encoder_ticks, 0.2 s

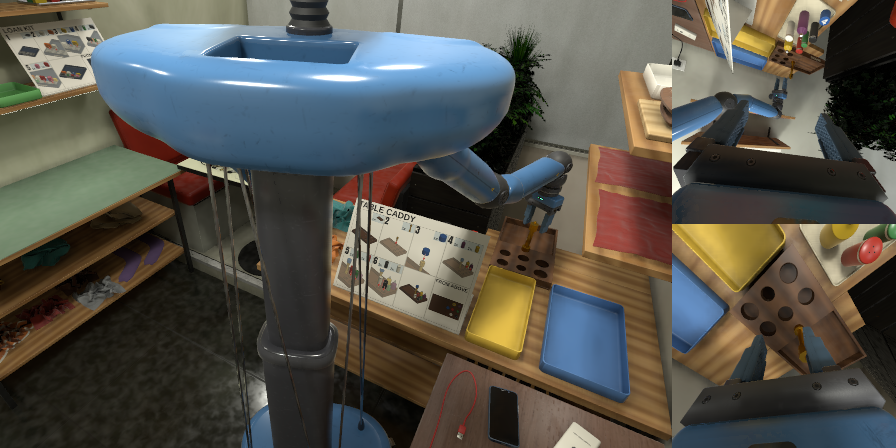R joints 47 46 50 0 -97 2, 494 -665 182, 0 0 -100, 77 64 0, 52. L joints -14 31 109 60 -106 -41, 514 -88 435, -3 -85 -53, 100 -4 0, 94. Torso joints 845. Base. Camera -699 -161 915, 82 12 -56, 16 -99 2
2588,2577,2621,2048,946,2076,52,1884,2399,3285,2729,836,1577,94,845,0,0,2048

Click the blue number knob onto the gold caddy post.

2587,2582,2609,2048,952,2077,52,1884,2401,3279,2728,838,1574,94,846,-1,0,2048
